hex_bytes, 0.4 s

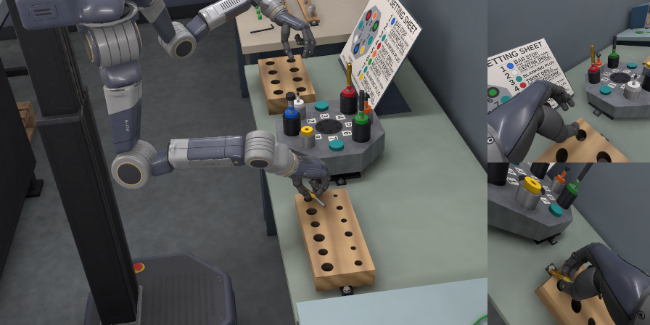R 83 979 1230, 12 99 6, 88 -13 46, 13, tips 15 32 125, 24 61 126, 6 61 125, -10 40 64, -22 40 57. L 90 868 1765, 4 88 -48, -93 21 31, 30, tips 15 -25 124, 24 -69 125, 6 -69 125, -10 -40 66, -22 -39 60. Base. Camera 1820, -5 58 81, 100 9 0

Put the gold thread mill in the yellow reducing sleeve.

80A7E57FC5348227A6DC08008008008008008008008008008007F3819800800800800800800800800800B09800800800800800800800800800800800800800800800800800800
